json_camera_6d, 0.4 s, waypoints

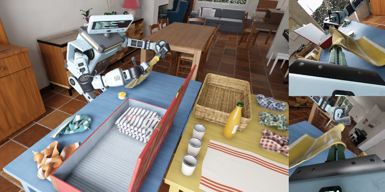R 19 -221 1339, 41 -32 86, 67 -53 -52, 5. L 103 -314 1490, -45 60 -66, -55 40 73, 4. Base. Camera 740, 4 -84 -54
{"right": {"position": [0.019, -0.221, 1.339], "rotation": [-0.622, -0.783, 0.000, 0.670, -0.532, -0.519], "gripper": 0.005}, "left": {"position": [0.103, -0.314, 1.490], "rotation": [-0.710, -0.688, -0.149, -0.545, 0.404, 0.735], "gripper": 0.004}, "base": [0.000, 0.000, 0.000]}

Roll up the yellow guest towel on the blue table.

{"right": {"position": [0.018, -0.227, 1.335], "rotation": [-0.384, -0.910, -0.159, 0.829, -0.264, -0.492], "gripper": 0.000}, "left": {"position": [0.102, -0.320, 1.487], "rotation": [-0.507, -0.778, -0.370, -0.739, 0.172, 0.652], "gripper": 0.000}, "base": [0.000, 0.000, 0.000]}
